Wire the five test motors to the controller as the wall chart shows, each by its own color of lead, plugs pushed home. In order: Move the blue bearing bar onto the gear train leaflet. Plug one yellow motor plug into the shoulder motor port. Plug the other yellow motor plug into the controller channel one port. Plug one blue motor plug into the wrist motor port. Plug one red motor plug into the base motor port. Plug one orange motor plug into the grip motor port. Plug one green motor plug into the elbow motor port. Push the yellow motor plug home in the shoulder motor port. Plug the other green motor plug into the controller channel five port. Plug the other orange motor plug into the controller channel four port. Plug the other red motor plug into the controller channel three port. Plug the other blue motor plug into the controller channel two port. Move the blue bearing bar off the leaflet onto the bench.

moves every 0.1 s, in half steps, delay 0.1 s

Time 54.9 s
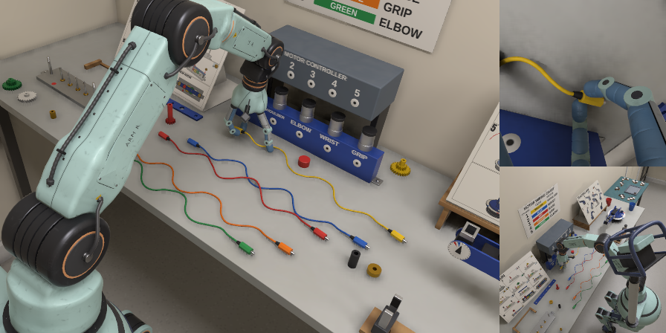C540 R508678501487599510422483561058t500414643i513502642m488502641e474579427

R509436491t500525502
R511434493t500521500
R509440493t500516500
R507450495t500512500
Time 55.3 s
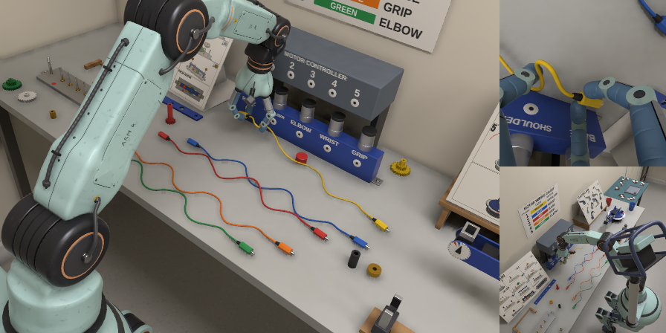C540 R510664499487599510422483561037t500446647i513502640m487501640e473575424

R505462495t500512495
R506472497t500512491
R504482498t500512489
Rt500513491
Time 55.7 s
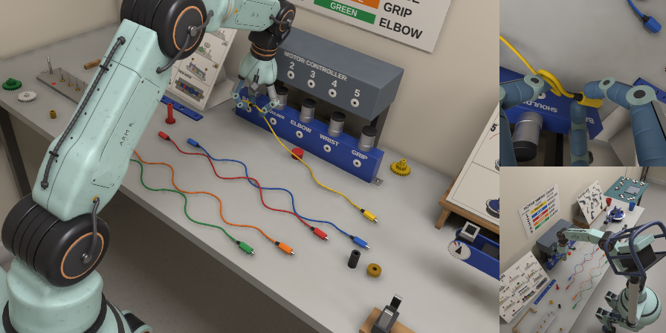C540 R511656498487599510422483560027t500461640i513502640m487501640e472573421

R500498500
hold
Rm512499493
R500500500t500501502
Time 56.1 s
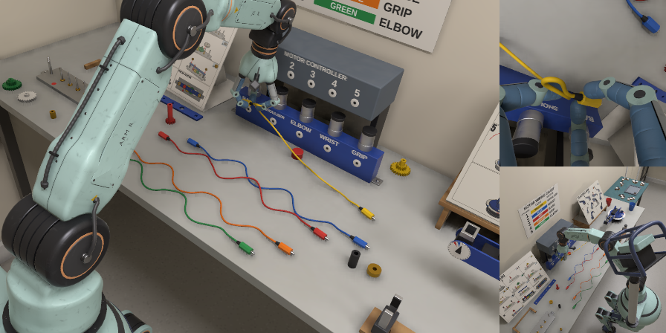C540 R511655498487599510422483560020t500471634i513503640m488501639e472573421

Rt500497508
hold
Rt500500503m512500494
hold
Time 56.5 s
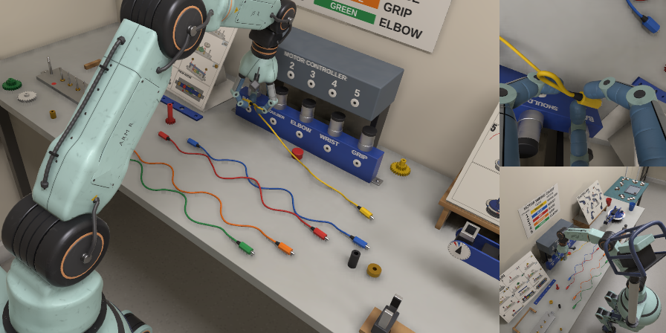C540 R511655498487599510422483560022t500468641i513503640m487501639e472573421

Rt500501499i487497492
Rt500497502
hold
hold
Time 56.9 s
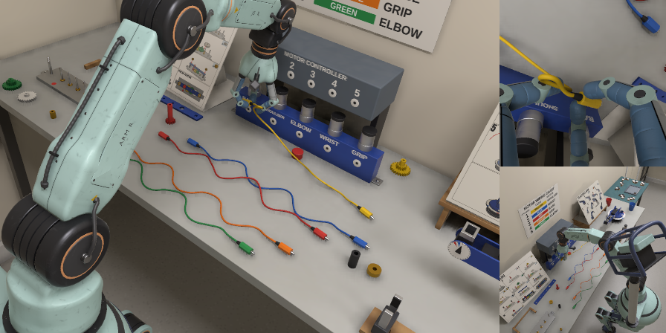C540 R511655498487599510422483560023t500467642i513502640m487501639e472573421

hold
hold
hold
hold
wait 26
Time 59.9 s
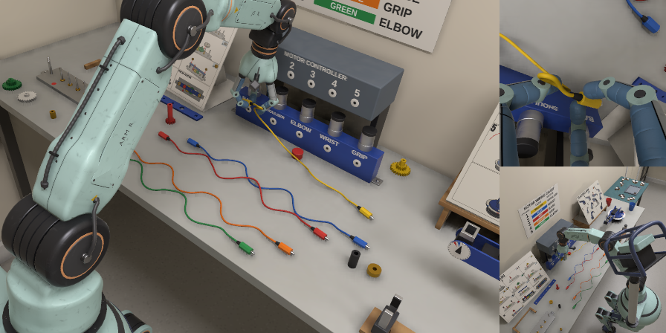C540 R511655498487599510422483560024t500466643i513502640m487501639e472573421

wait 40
R500500498
R495500495502510502500
R493502489502522504500
R488504481504534503500
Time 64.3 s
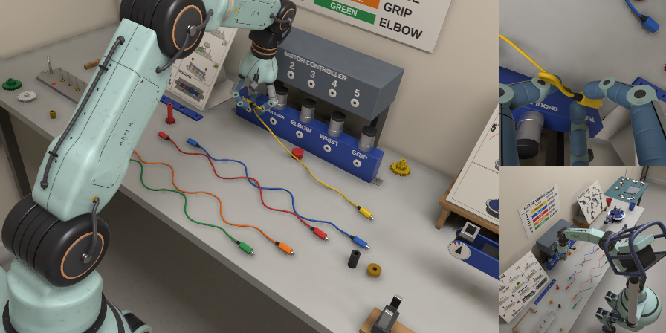C540 R510656497486598511426482564024t500466643i513502640m487501639e471571420

R485504478507544505500
R487504477509550507500
R491504479511552505500
R496504480510552503500
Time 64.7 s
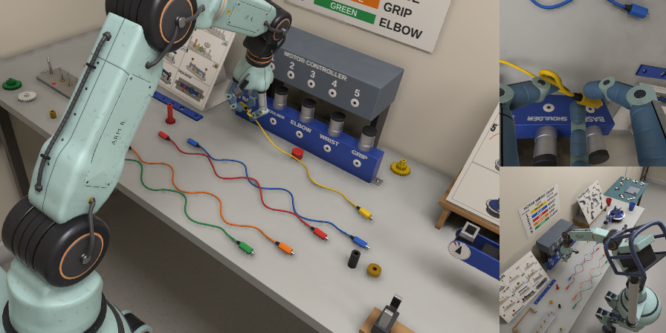C540 R508656494487597520448477582024t500466643i513502640m487501639e468566414

R500504482510554503500
R506506485510552503500
R508506487510552503500
R515504490510552501500
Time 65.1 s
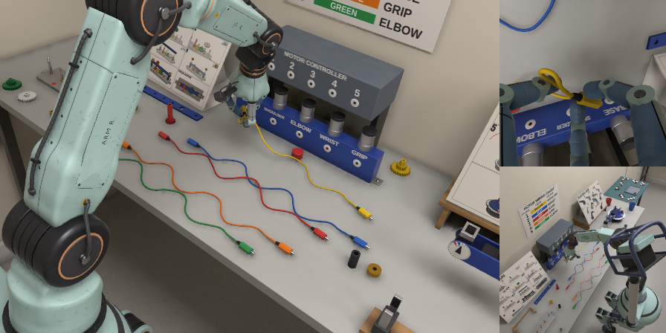C540 R509658490495595531485469594024t500466643i513502640m487501639e464561407

R519504492510552499500
R524504495510554497500
R528504499510554497500
R528504499510552497500
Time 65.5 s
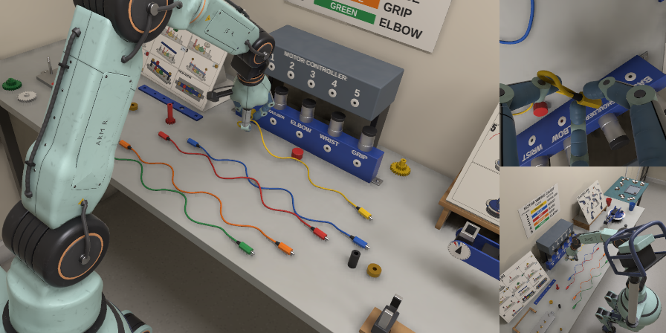C540 R513659488509592537523462590024t500466643i513502640m487501639e461559403

R528504499509548495500
R522502499507538495500
R514502500504526498500
R508502499502516498500
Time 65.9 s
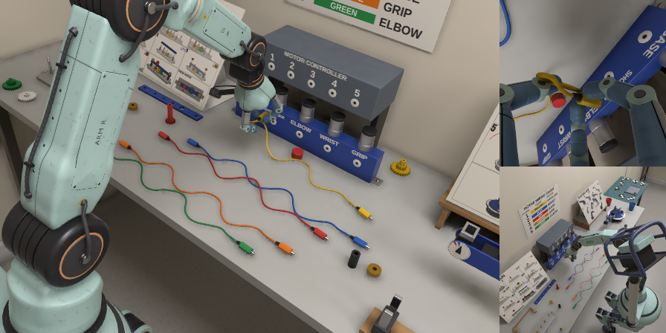C540 R519659488525589537550455574023t500466643i513502640m487501639e460558403

hold
hold
hold
hold
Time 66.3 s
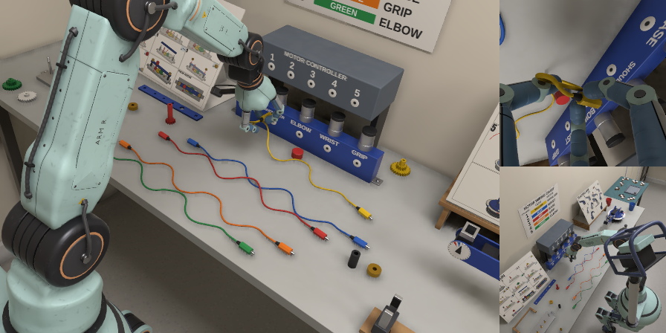C540 R521659488528589536555454570023t500466643i513502640m487501639e460558404

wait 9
R497518504498498502500
R494536513498494502500
R495554523497490504500
R497560529495486505500
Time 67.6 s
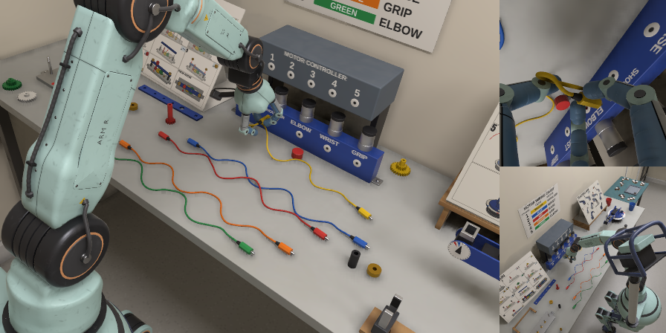C540 R520663489527590536554455571023t500466643i513502640m487501639e462560406

R506548534495488505500
R514526533497492504500
R518512528496494502500
R517504524498496502500
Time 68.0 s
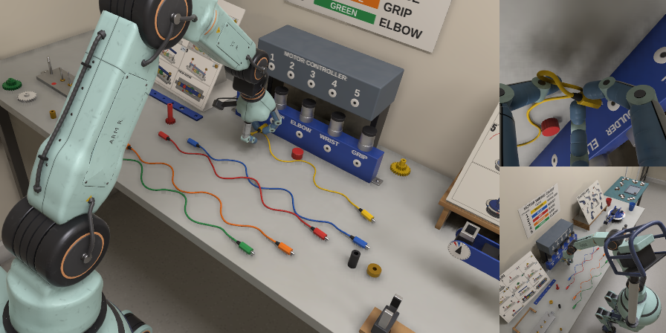C540 R521673496521592534549460577023t500466643i513502640m487501639e467566414

R512500515
R505500505500498500500
R500500500
hold
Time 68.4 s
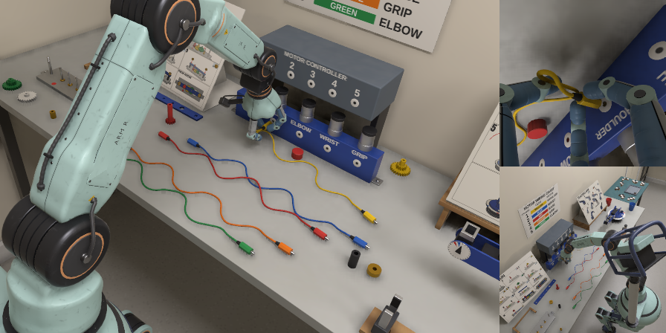C540 R523674500519592533548462579023t500466643i513502640m487501639e470569417

hold
R500502502
R502504504
R505502507502502498500
R507500509
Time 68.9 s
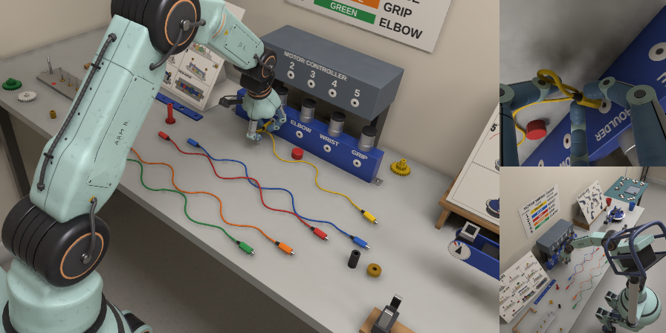C540 R523674500519592533548462579023t500466643i513502640m487501639e470569418

R507500509500500500500
R509500511
R510500513
R512502515
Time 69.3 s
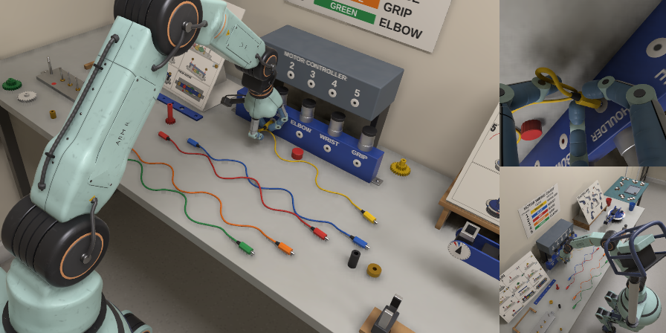C540 R525674502519592534548461579023t500466643i513500639m488499638e471571419

R512502515
R510502513
R502500504
R498498496
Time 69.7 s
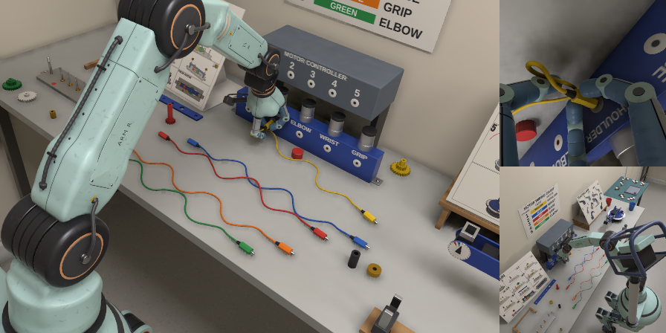C540 R526675503519592533548461579024t500466643i514497638m489495636e472572420

R498498496
R500500498
R500500500
hold
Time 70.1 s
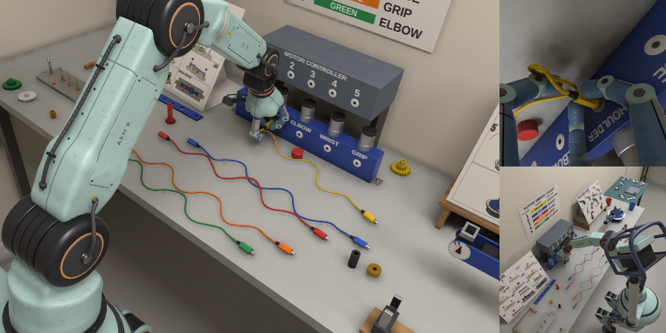C540 R525675503520592534548461579023t500467643i513499639m488498637e471571419

Rt500497502i499502499m499503501
Rt500496503i507506500m492507502
Rt500495503i505507499m493509501
Ri505508498m493509501
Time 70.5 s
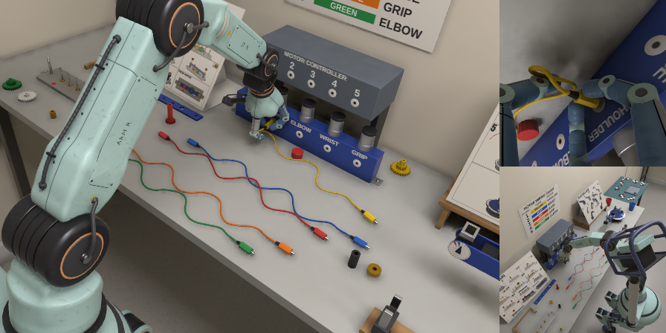C540 R525675503520592534548461579027t500464645i515501639m486500638e471571419

Rt500498501i507507503m492506504
Ri503502504m497504504
Ri500499504m500503504
Ri499499503m503503503
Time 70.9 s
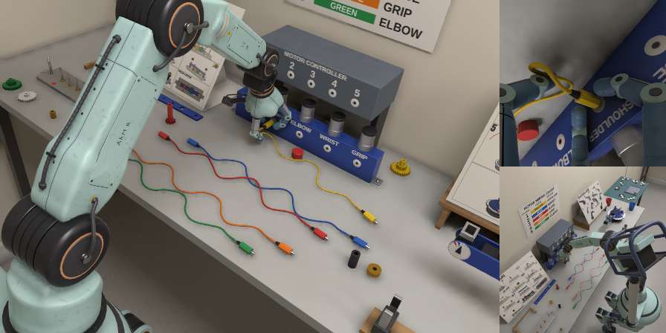C540 R525675503520592534548461579041t500461647i522510640m479507641e471571419

Rm503503503
Rm502505503
Rm500506503
Rm497506501
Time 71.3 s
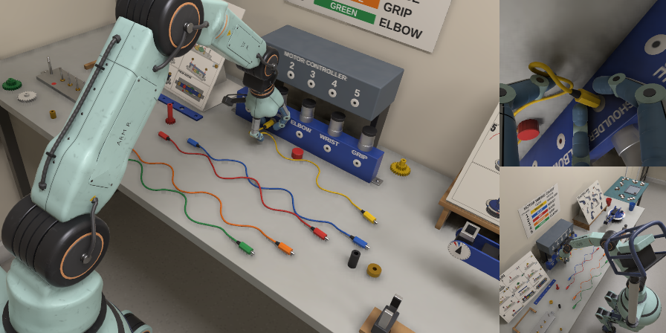C540 R525675502520592534548461578040t500461647i521509643m481508645e471571419

Rm495506499
Rm494506498
R500500500498500502500m494505498
R496498497495504505500m493506499
R491496491491510505500m493505501
R486494488487514508500m496502503
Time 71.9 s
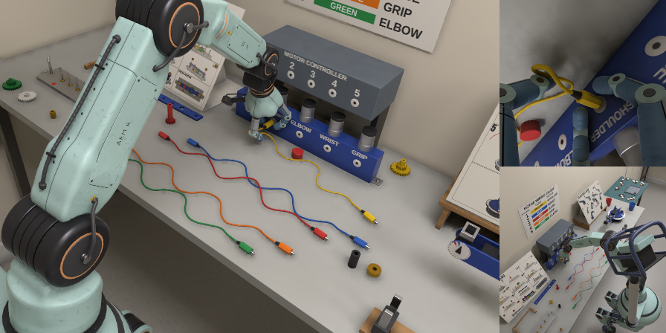C540 R525674502519593532550463578043t500461647i521509643m477510642e471571419

R484494486487514508500i499500501m504497503
R487496490489510505500i498501502m508497502
R491498491493508505500m508498502
Ri498501502
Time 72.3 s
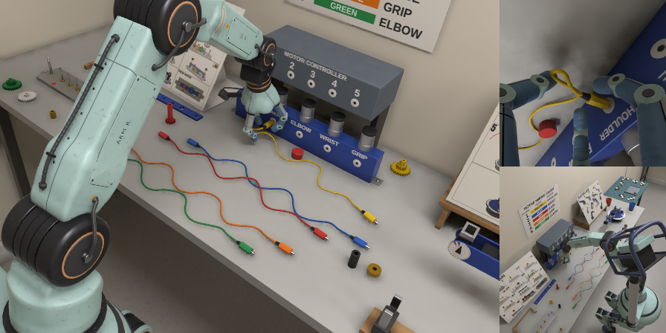C540 R522673499517596522559472576043t500461647i521509644m476511645e470571420

Ri498501501
hold
hold
Ri493496501m508496501
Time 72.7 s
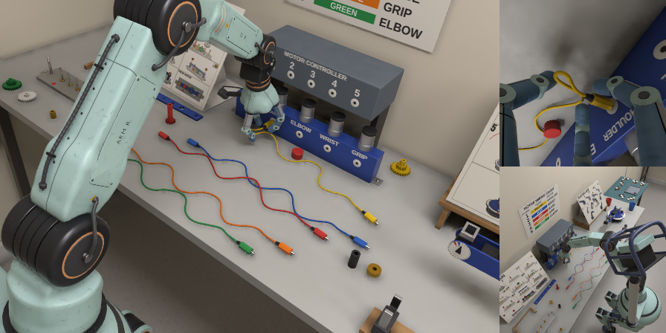C540 R521673498516597520560474575039t500461647i519511646m481510646e470571420

Ri493496501
Ri493496501m507496501
Ri493496499m507496499
hold
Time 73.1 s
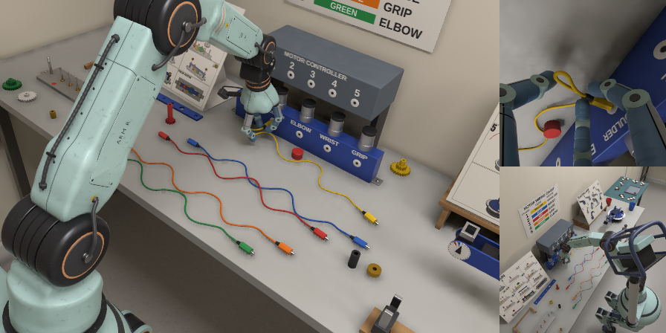C540 R521673498516597520560474575029t500461647i513507647m488507648e470571420

Ri492495498
Ri490494497m506497498
Ri489494496m508497497
Ri487494494m512496495
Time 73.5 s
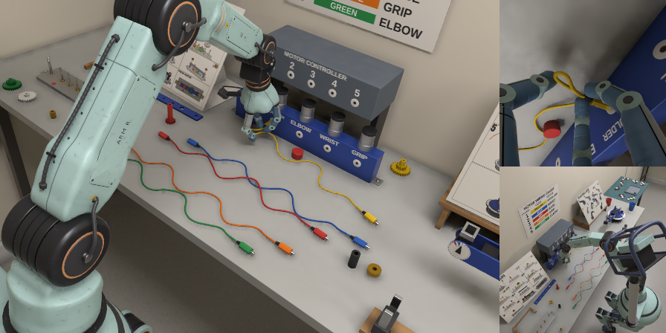C540 R521673499516597520560474575025t500461647i509504648m490505648e470571420

Ri487495493m515496494
Ri488496493m517496492
hold
R500500500
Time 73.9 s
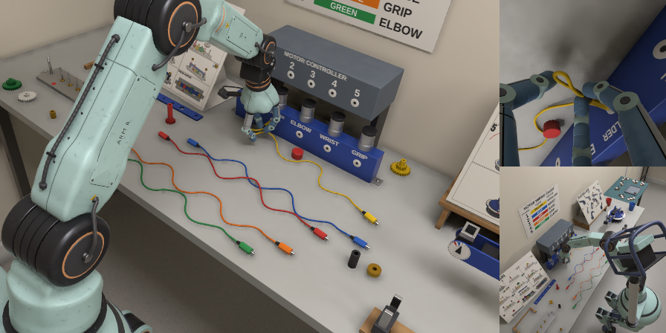C540 R521673499516597520560474575023t500461647i509503648m491503648e470571420

R502500504
R507498507
R509498511
R514498514
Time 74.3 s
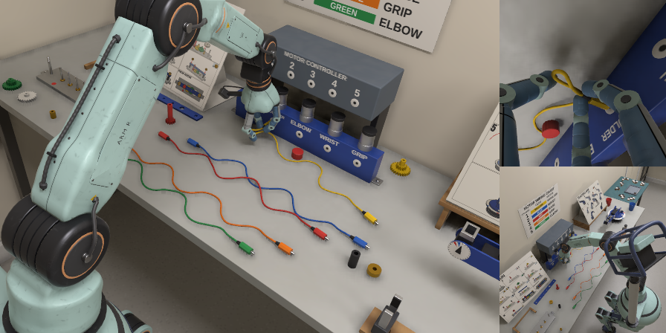C540 R522673499516597520560474575022t500460647i510501648m492501647e470572421

R517500520
R517500522
R514500516i494512500m499516503
R509498509i495513501m496518504
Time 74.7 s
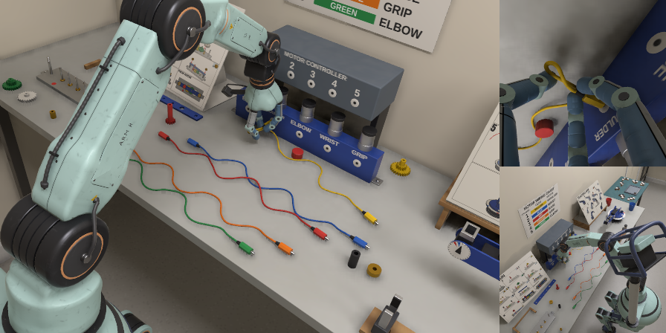C540 R523674501515597520561475576026t500460647i511494646m494492644e472574423

R498498498i497514501m495518505
R490498487i497514501m494519505
R491498489i496514501m494519505
Ri493512500m498517504
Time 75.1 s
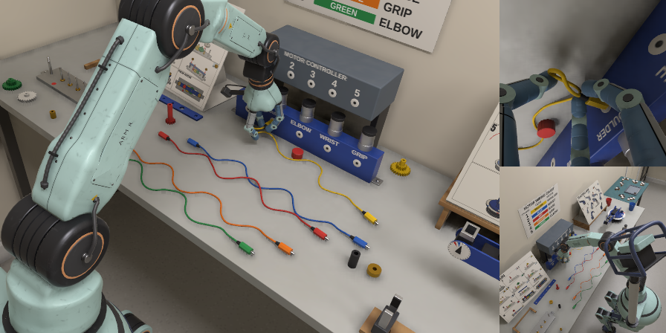C540 R522673500516597520560474575025t500461647i510503647m489503647e471572421

hold
Ri497496499
Rt500491500i506502500m500499500
Rt500477499i508504499
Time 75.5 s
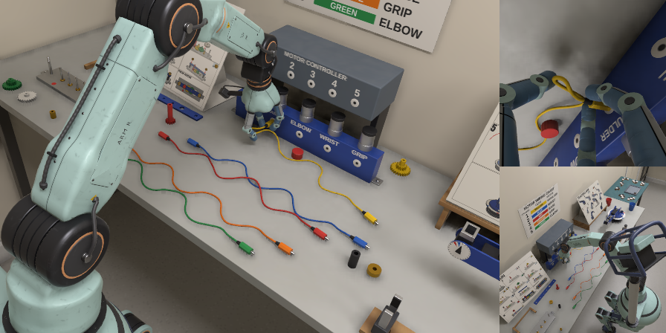C540 R522673499516597520560474575033t500460647i508507647m484518652e470572421

Rt500481500i506506499m501497499
Rt500477497i505509499m501499499
Rt500475494i507508500
Rt500476493i507504501m499501500
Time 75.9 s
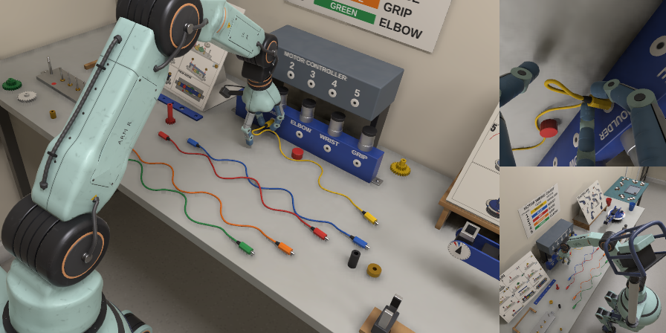C540 R522673500516597520560474575054t500437646i515512646m484516651e471572421

Rt500483495
Rt500489496i502499501
Rt500491497m499500499
Rt500492497i501499500m496498498
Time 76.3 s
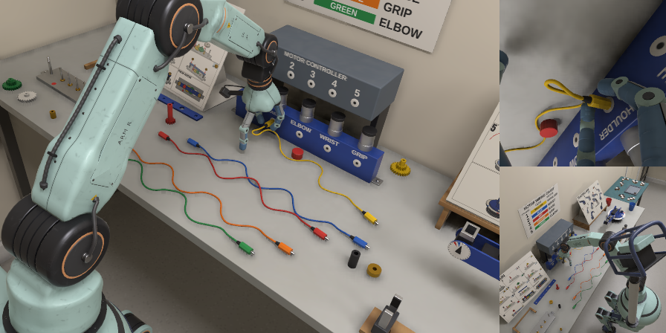C540 R522673500516597520560474575077t500411639i521515647m484517651e471572421

Rt500493498i501498500m493498499
Rt500493497m494498498
Rt500493497i501499500m497498498
R500498498t500493496m499499498
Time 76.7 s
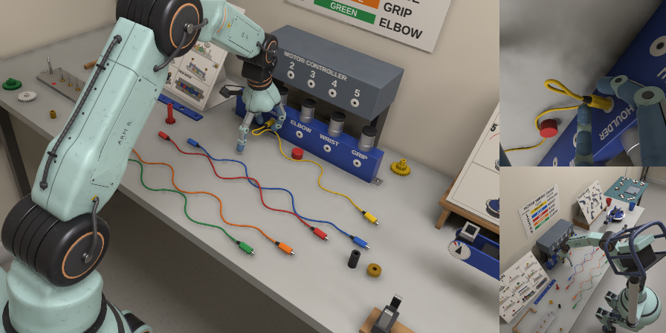C540 R522673500516597520560474575085t500401636i522514647m478515649e471572421

R493482491t500493496
R486462482t500493495
R471444463498500502500t500493494
R463434446495502505500t500493494
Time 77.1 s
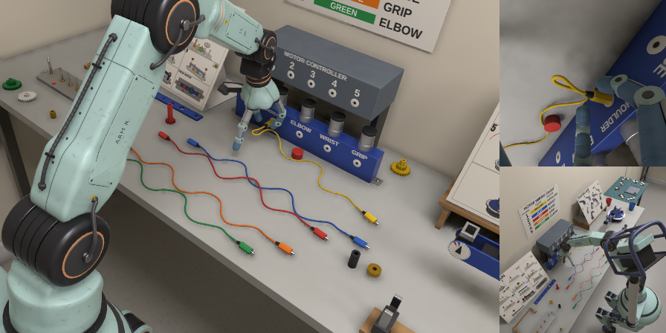C540 R521669498516597520560474575091t500391630i523513647m478513647e469569418

R478442432495516505500t500494495
R505458425495532505500t500496496
R535476427495544505500t500499499
R559492438496552502500
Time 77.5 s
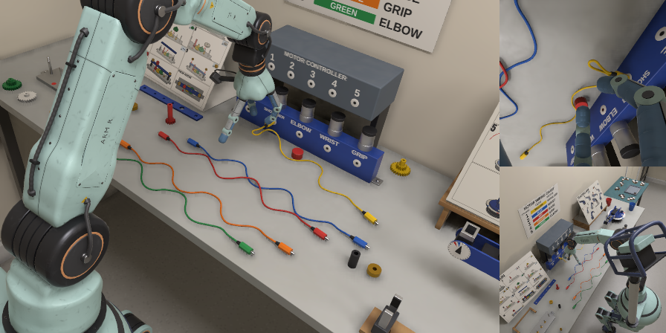C540 R517657484515598516570478568097t500383623i523513647m477513647e462560407

R568500445498556502500
R568502447498556502500
R566502446498554500500
R568502445498554500500
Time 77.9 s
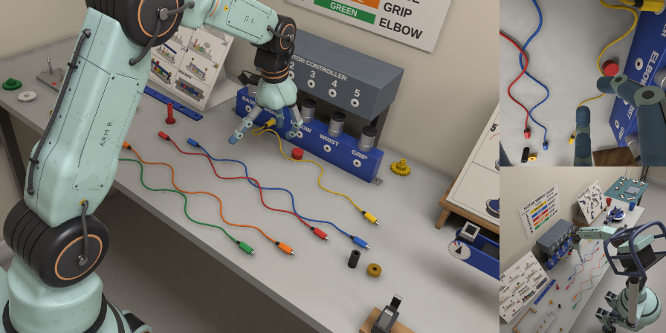C540 R531656470517598508592481535097t500383623i523513647m477514647e466561405

R568502445498554500500
R568502447500556500500
R568502447500554500500
R570500445498554500500
